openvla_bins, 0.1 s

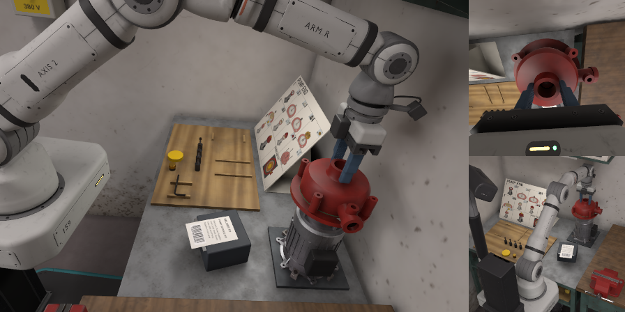R 218 25 583, -11 81 58, 2 59 -81, 48. Base. Camera 637, 11 -81 -58

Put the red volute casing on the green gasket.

128 129 129 128 128 128 143 128 128 128
